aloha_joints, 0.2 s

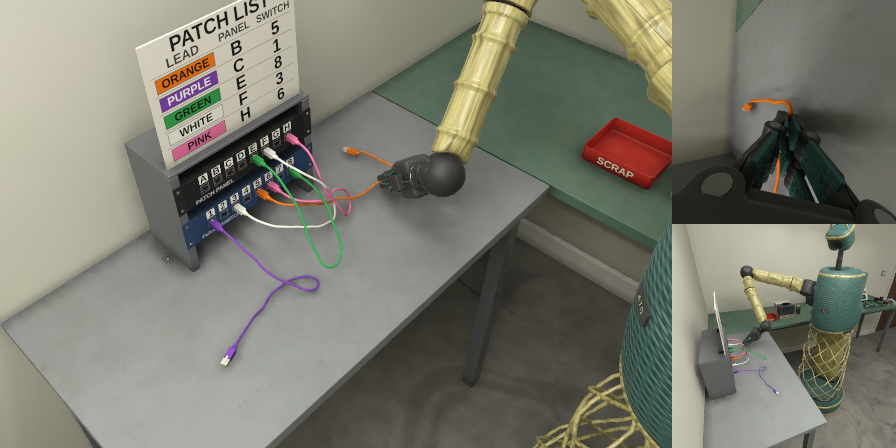R joints 120 58 19 130 30 81 52, 592 -493 35, 47 -60 -65, -39 52 -76, 4. Torso joints 719. Base. Camera 496 615 1029, 14 -68 -72, -98 -18 -2
[2.090, 1.012, 0.327, 2.263, 0.520, 1.409, 0.911, 0.03, 0.719, 0.000, 0.000, 0.000]

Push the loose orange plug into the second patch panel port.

[2.093, 1.012, 0.326, 2.247, 0.534, 1.409, 0.905, 0.03, 0.719, 0.000, 0.000, 0.000]
